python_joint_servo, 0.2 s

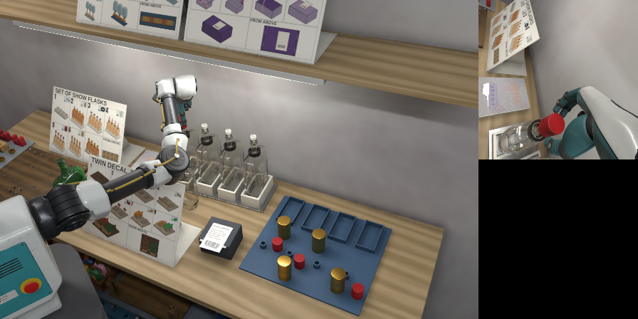R joints 30 72 69 70 -75 -12, 434 -692 307, -1 0 -100, 99 -16 -1, 43, tips 15 18 124, 24 76 125, 6 76 125, -10 40 66, -21 39 60. Torso joints 381. Base. Camera -962 -173 1328, 67 -36 -65, -53 -85 -8
arm.servo_j([0.532, 1.255, 1.203, 1.221, -1.312, -0.208])
arm.gripper.move(0.043)
arm.move_thumb(0.015, 0.018, 0.124)
arm.move_index(0.024, 0.076, 0.125)
arm.move_middle(0.006, 0.076, 0.125)
arm.move_ring(-0.010, 0.040, 0.066)
arm.move_little(-0.021, 0.039, 0.060)
torso.move(0.381)
base.move(0.000, 0.000, 0.000)

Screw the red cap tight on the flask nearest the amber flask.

arm.servo_j([0.601, 1.229, 1.147, 1.239, -1.360, -0.343])
arm.move_thumb(0.015, 0.017, 0.124)
arm.move_little(-0.021, 0.039, 0.059)
